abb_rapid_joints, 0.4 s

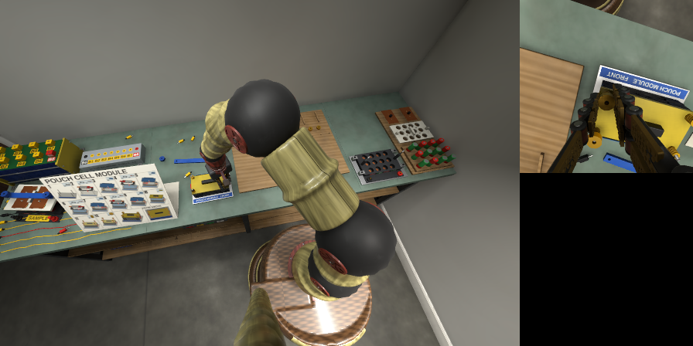R joints -38 14 40 97 0 29 13, 424 313 97, 0 0 -100, -42 91 0, 21. Torso joints 272. Camera 39 190 942, 45 -5 -89, -9 -100 0
MoveAbsJ [-38.4,14.1,40.0,96.5,0.2,29.3,13.3], vmax, fine, tool0;
g_MoveTo 21.3;
Set_torso [271.5];

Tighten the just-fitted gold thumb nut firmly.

MoveAbsJ [-38.3,14.2,39.9,96.5,0.4,29.3,50.2], vmax, fine, tool0;
g_MoveTo 0.0;
